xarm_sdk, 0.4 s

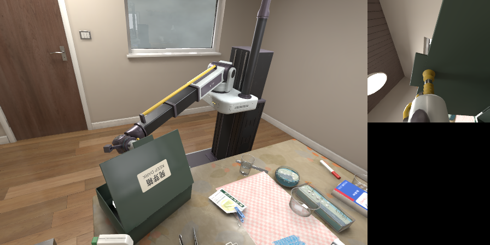R 715 531 1021, -31 85 43, 32 52 -79, 40. Camera 827 1052 1420, -38 -78 -49, -91 41 5
arm.set_servo_cartesian([715.2, 530.7, 1020.8, -61.5, -25.8, 6.8])
arm.set_gripper_position(850)

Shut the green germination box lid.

arm.set_servo_cartesian([744.0, 455.4, 958.9, -71.9, -27.9, 11.4])
